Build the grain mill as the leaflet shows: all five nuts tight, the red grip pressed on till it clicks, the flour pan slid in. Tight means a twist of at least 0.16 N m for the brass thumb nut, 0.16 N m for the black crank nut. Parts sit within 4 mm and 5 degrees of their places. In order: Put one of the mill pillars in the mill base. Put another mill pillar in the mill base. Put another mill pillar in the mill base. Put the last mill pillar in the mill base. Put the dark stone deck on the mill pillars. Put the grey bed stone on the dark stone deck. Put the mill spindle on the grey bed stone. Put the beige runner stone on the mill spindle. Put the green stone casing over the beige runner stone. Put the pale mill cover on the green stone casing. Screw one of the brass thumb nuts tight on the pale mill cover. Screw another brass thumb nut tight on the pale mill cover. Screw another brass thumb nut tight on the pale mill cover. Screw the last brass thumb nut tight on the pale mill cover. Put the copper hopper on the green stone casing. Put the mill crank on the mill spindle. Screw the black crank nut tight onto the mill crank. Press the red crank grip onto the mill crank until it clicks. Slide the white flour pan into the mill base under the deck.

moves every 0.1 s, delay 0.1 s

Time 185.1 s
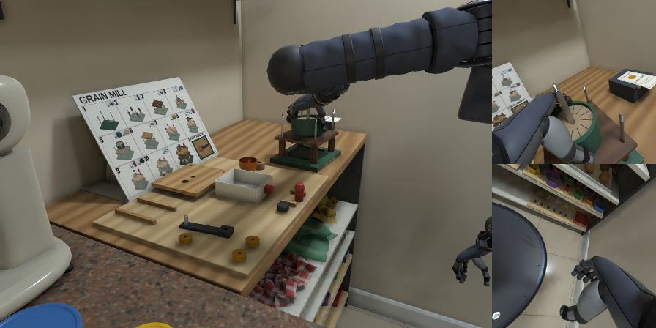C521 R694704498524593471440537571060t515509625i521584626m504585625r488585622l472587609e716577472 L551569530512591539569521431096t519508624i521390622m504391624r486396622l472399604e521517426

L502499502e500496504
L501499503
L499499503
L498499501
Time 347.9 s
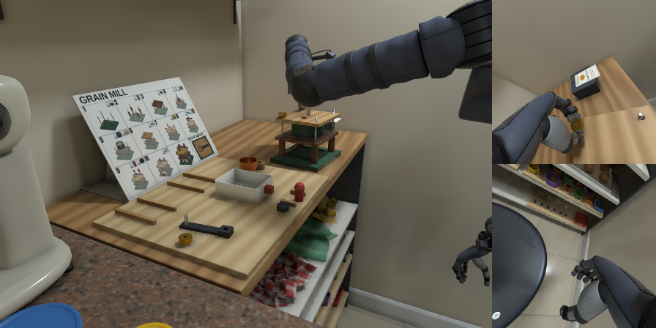C521 R694704498524593471440537571060t515509625i521584626m504585625r488585622l472587609e716577471 L547559552500600499467499405019t516470624i524436625m507436624r490458557l478459552e536528454

hold
L499499500500502500500
Lt498484495i498508498m499508497
Lt498491498i499504499m500504499
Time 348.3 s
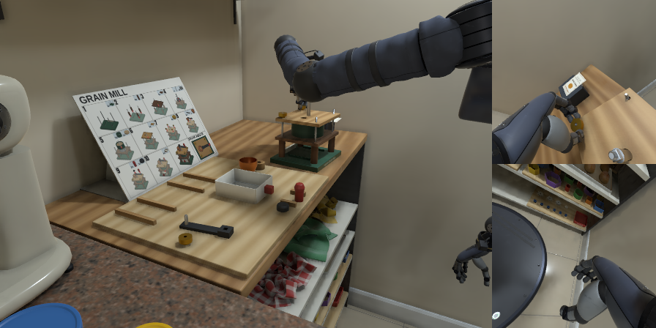C521 R694704498524593471440537571060t515509625i521584626m504585625r488585622l472587609e716577471 L547559553500600500446500416019t516470624i524436625m507436624r490457556l478458551e538526457

Lt500497500i500501500m500501500
Lt500501500i500499500m500499500
Lt500502500i500498500m500498500
Lt500501499
hold
L500500500500496500500
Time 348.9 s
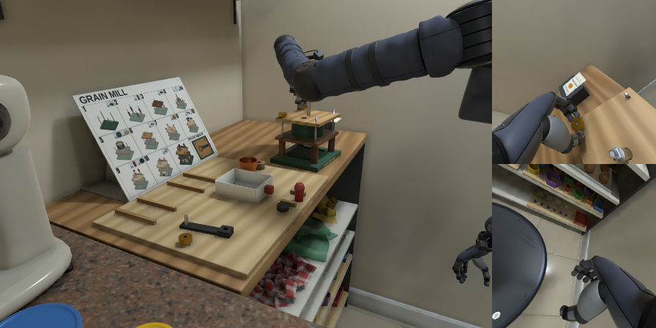C521 R694704498524593471440537571060t515509625i521584626m504585625r488585622l472587609e716577471 L547559553500600500446500416024t516472624i524433625m506433625r490457556l478458551e538526457

L500500500500478500500
L500501499499461500500i500501499m500501499e493511484
L500500499500454500500
L501499500500452500500i500502499m500501500
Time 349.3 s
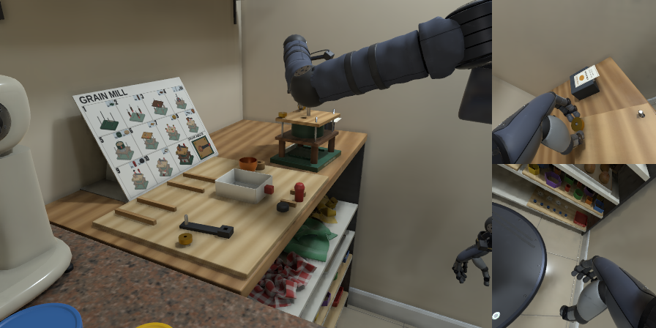C521 R694704498524593471440537571060t515509625i521584626m504585625r488585622l472587609e716577471 L547559553500600499474499403024t516472623i524433625m506433625r490457556l478458551e536528453

L501500500500450500500
L501501501500447500500t499499501i499499501m500499501r500503510l501503508
L501500501500445500500t500493499i499502500m500502500r500502508l501503507
L500500500500444501500t501485496i498506499m500506498r500501504l501501503
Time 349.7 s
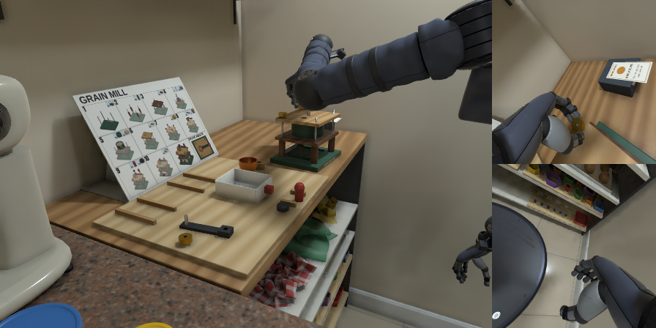C521 R694704498524593471440537571060t515509625i521584626m504585625r488585622l472587609e716577471 L547559552501600500547499412024t516473624i524433625m506434625r490458558l478459552e538531455

L500500500499469501500t502479493i499509497m499509496r500500497l500499498
L501499502499513501500i499507498m499506497r500500497
L499499502499544500500t504480494i499510498m500507498r500500497l500500498
L499499500500555499500i499509498r500500497l500499498e476496472
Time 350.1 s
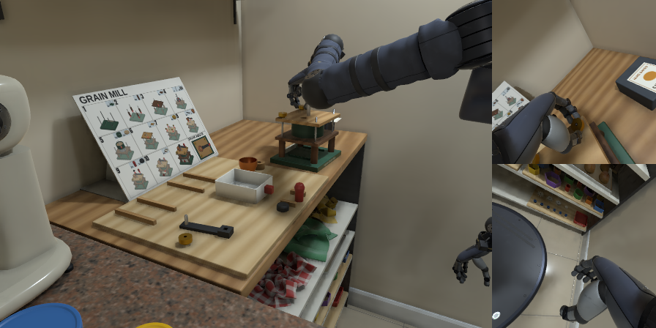C521 R694704498524593471440537571060t515509625i521584626m504585625r488585622l472587609e716577471 L547559552500600499569500428018t513470623i523435624m505438623r490460561l479460555e543532461

L500499501500555499500l500499498
L501500501500552499500t502480493i498512496m500507497r500499497l500499498e487491487
L501500501501550499500t501481494l500499498
L501499501501549499500t500485496i499510498m500505499
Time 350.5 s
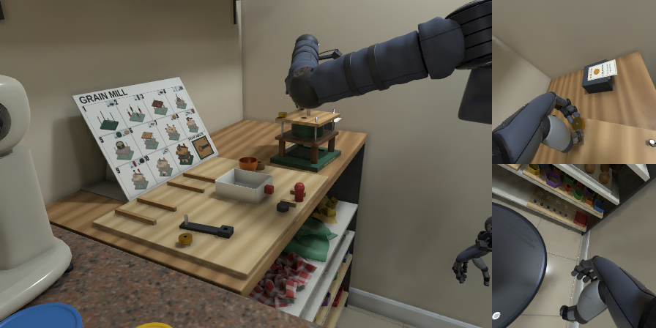C521 R694704498524593472440537571060t515509625i521584626m504585625r488585622l472587609e716577471 L547559552500600499507499400018t516469624i524434625m506438624r490459558l478459553e535529452

L502499500501546499500m500503499r499499499
L504499500501531499500t497484495i499512497m500503499
Lt495484495i499512497r499499499
Lt493486495i499511497m500501499r500499499
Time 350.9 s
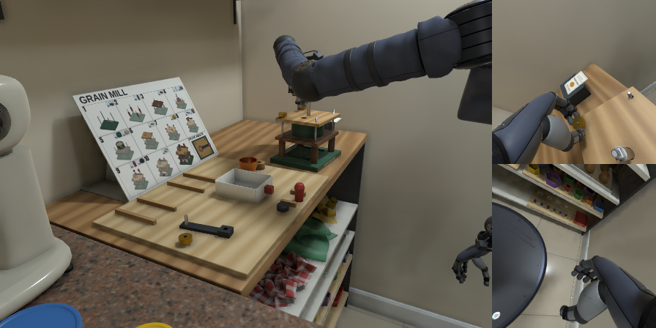C521 R694704498524593471440537571060t515509625i521584626m504585625r488585622l472587609e716577471 L546559553500600500448500414017t519469624i523432626m506440624r490458556l478458551e537526457

Lt493487495i500510497
Lt494491497i500508498m500500499
Lt498496499i500503499m500501500
Lt501500500i500499500m501500500
Lt502501500i499498500m500499500
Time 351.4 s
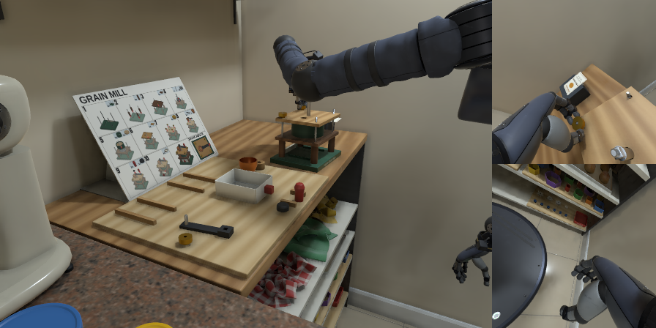C521 R694704498524593471440537571060t515509625i521584626m504585625r488585622l472587609e716577471 L546559553500600500447500415019t518470624i523432626m506439624r490457556l478458551e537526457

Lt501502500i499497500m500497500
Lm500498500
L502499499499498500500i501500500
L500500499499482500500i500501500
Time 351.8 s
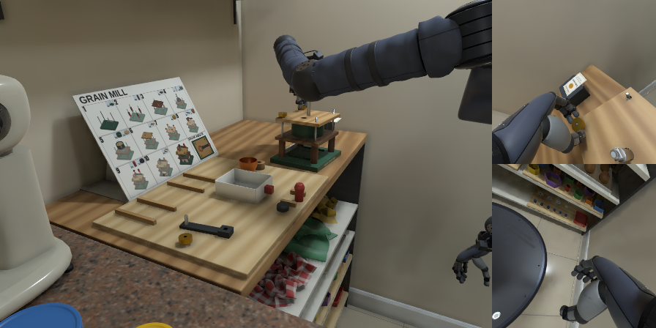C521 R694704498524593471440537571060t515509625i521584626m504585625r488585622l472587609e716577471 L547559553500600500446500416025t519472624i522430626m505436624r490457556l478458551e537526457

L499500499499464500500i500501500
L500500498500455500500t501500500
L500500499500452500500t496498500i501504500m501501501r500503510l501503509
L501500500500452500500t496496500i501506500m501498501
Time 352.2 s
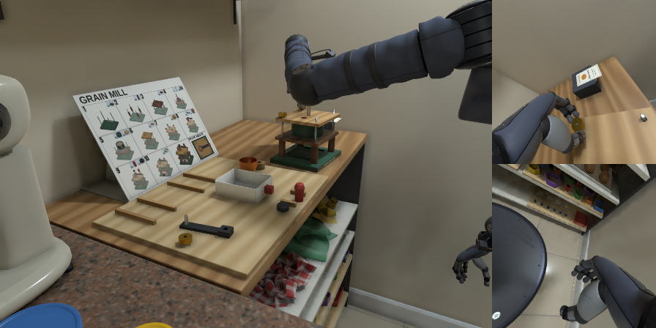C521 R694704498524593471440537571060t515509625i521584626m504585625r488585622l472587609e716577471 L547559552500600499488499401025t519473624i523430626m506436624r490457556l478458551e535528452

L501500501500456501500i501506499e507499510
L500500501500488501500t500494499i500503499m500504499l500500501
L500500500500526500500t503485495i499506497m499508497r500499498l500500498
L498500499500545499500t504478492i498508497m499511496r500500497l501500497
